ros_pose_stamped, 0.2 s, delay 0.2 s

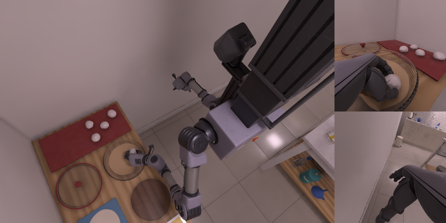R 562 -170 824, 31 6 -95, -14 -98 -11, 96, tips 15 -12 123, 26 105 124, 5 106 125, -16 106 122, -40 102 103. L 278 409 888, 62 -11 -78, -28 -96 -8, 37, tips 15 -20 124, 23 -72 125, 5 -73 125, -11 -41 62, -27 -38 57. Base. Camera -132 549 2242, 35 -32 -88, -54 -84 8
right_pose: {position: {x: 0.5618, y: -0.1705, z: 0.8244}, orientation: {x: -0.984, y: 0.078, z: -0.156, w: 0.045}}
right_gripper: {position: 0.0960}
right_thumb: {thumb_x: 0.0150, thumb_y: -0.0121, thumb_z: 0.1231}
right_index: {index_x: 0.0259, index_y: 0.1054, index_z: 0.1244}
right_middle: {middle_x: 0.0050, middle_y: 0.1063, middle_z: 0.1253}
right_ring: {ring_x: -0.0161, ring_y: 0.1062, ring_z: 0.1217}
right_little: {little_x: -0.0397, little_y: 0.1020, little_z: 0.1032}
left_pose: {position: {x: 0.2776, y: 0.4090, z: 0.8881}, orientation: {x: 0.931, y: -0.149, z: 0.334, w: 0.008}}
left_gripper: {position: 0.0372}
left_thumb: {thumb_x: 0.0148, thumb_y: -0.0203, thumb_z: 0.1240}
left_index: {index_x: 0.0227, index_y: -0.0720, index_z: 0.1250}
left_middle: {middle_x: 0.0050, middle_y: -0.0731, middle_z: 0.1253}
left_ring: {ring_x: -0.0115, ring_y: -0.0410, ring_z: 0.0621}
left_little: {little_x: -0.0272, little_y: -0.0380, little_z: 0.0566}
base: {forward: 0.0000, left: 0.0000, turn_left: 0.000}

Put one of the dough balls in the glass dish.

right_pose: {position: {x: 0.5617, y: -0.1705, z: 0.8245}, orientation: {x: -0.984, y: 0.078, z: -0.156, w: 0.045}}
right_thumb: {thumb_x: 0.0150, thumb_y: -0.0120, thumb_z: 0.1231}
left_pose: {position: {x: 0.2775, y: 0.4091, z: 0.8891}, orientation: {x: 0.931, y: -0.149, z: 0.333, w: 0.008}}
left_gripper: {position: 0.0384}
left_thumb: {thumb_x: 0.0148, thumb_y: -0.0183, thumb_z: 0.1250}
left_index: {index_x: 0.0227, index_y: -0.0750, index_z: 0.1260}
left_middle: {middle_x: 0.0050, middle_y: -0.0750, middle_z: 0.1253}
left_ring: {ring_x: -0.0115, ring_y: -0.0410, ring_z: 0.0631}
left_little: {little_x: -0.0270, little_y: -0.0383, little_z: 0.0572}
base: {forward: -0.0002, left: 0.0001, turn_left: 0.000}
